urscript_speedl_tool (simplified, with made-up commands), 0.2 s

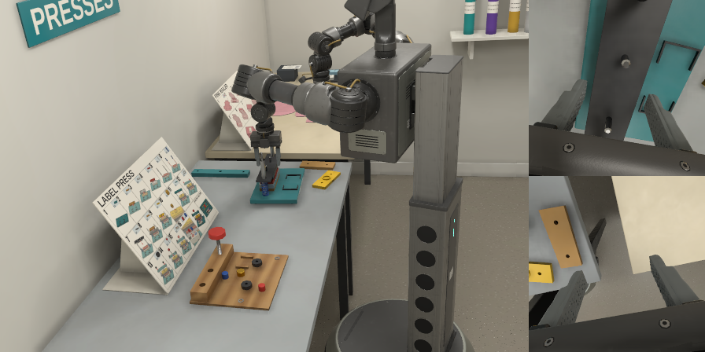R 171 782 2243, 0 100 0, 24 0 97, 73. L -66 867 1960, 0 100 1, 98 0 -17, 67. Base. Camera 1759, -4 43 90, 100 9 0

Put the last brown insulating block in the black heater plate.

right: speedl(in_tool([0.011, -0.146, 0.147, 0.00, 0.00, 0.07]), a=5)
right: rq_move(87)
left: speedl(in_tool([-0.058, -0.003, -0.152, 0.00, 0.00, 0.00]), a=5)
left: rq_move(100)
set_base([0.000, 0.000, 0.00])
